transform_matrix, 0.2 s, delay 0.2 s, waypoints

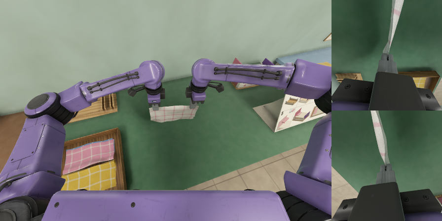R 490 -133 201, 1 0 -100, 100 7 1, 2. L 478 49 202, 1 0 -100, -100 -7 -1, 2. Base. Head 0 55. Camera 122 0 683, 57 0 -82, 0 -100 0
right matrix: -0.067 0.998 0.011 0.490 0.998 0.067 0.003 -0.133 0.003 0.011 -1.000 0.201; gripper: 0.002
left matrix: 0.066 -0.998 0.010 0.478 -0.998 -0.066 0.005 0.049 -0.004 -0.010 -1.000 0.202; gripper: 0.002
base: 0.000 0.000 0.000
head: 0.000 0.960

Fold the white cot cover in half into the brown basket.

right matrix: 0.055 0.998 0.002 0.404 0.998 -0.055 0.009 -0.071 0.010 0.001 -1.000 0.201; gripper: 0.004
left matrix: -0.058 -0.998 -0.004 0.414 -0.998 0.058 0.014 0.112 -0.014 0.004 -1.000 0.201; gripper: 0.004
head: 0.008 0.958
